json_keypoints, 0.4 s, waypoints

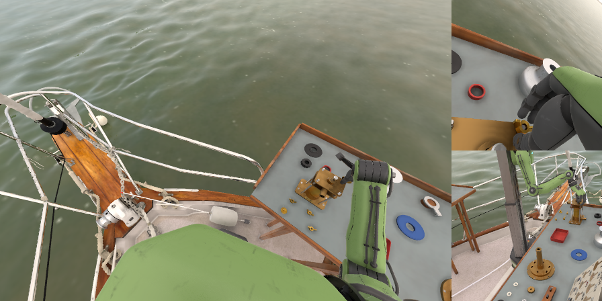R 512 -363 187, 0 0 -100, 70 -71 0, 21, tips 15 29 125, 24 64 125, 6 66 125, -10 40 66. Base. Camera 116 24 772, 52 19 -83, 34 -94 0
{"arm": {"points": [512.5, -362.9, 306.8, 497.7, -348.3, 186.8, 526.4, -377.5, 186.7], "thumb": [15.1, 29.3, 124.5], "index": [23.6, 64.4, 125.5], "middle": [6.2, 66.0, 124.9], "ring": [-9.8, 39.8, 66.2]}, "base": [0.0, 0.0, 0.000]}

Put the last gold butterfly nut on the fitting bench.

{"arm": {"points": [512.5, -362.8, 306.9, 502.3, -353.0, 186.9, 521.7, -372.7, 186.8], "thumb": [15.2, 34.1, 124.2], "index": [23.6, 55.6, 125.5], "middle": [6.2, 59.3, 125.5], "ring": [-9.8, 39.7, 66.2]}, "base": [0.1, 0.0, 0.000]}
